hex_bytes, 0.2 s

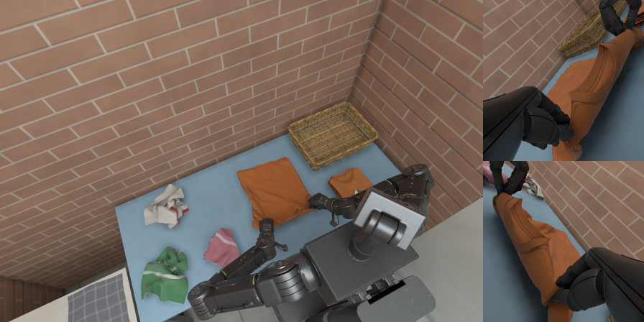R 243 1250 502, -20 97 14, -78 -24 57, 0, tips 12 34 104, 18 43 106, 4 42 105, -11 38 102, -24 40 92. L 38 1250 409, 2 97 24, -7 25 -97, 0, tips 13 -36 105, 19 -45 106, 4 -36 103, -11 -38 102, -24 -40 92. Base. Camera 1328, -6 85 52, 100 7 0

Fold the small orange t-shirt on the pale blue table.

8876E28B27EB80F7C4FFF80080080080080080080080080080080080080080080087E9228A380681083DFFF800800800800800800800800800800800800800800800800800800
